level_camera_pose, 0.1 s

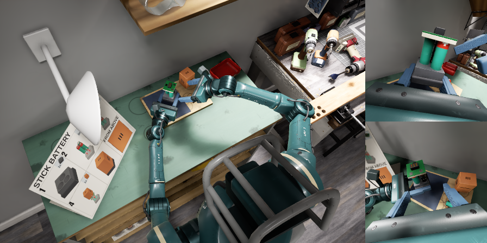R 51 970 670, -71 64 30, 39 -1 92, 84. L -15 1033 695, 29 2 96, 96 0 -29, 53. Base. Camera 2014, 3 88 47, 100 -4 0
R513742418429564530539499592084 L496758424529502596596500471053 B500500500

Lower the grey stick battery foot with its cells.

R507743416428564526533499594084 L496758424529502596596500471044
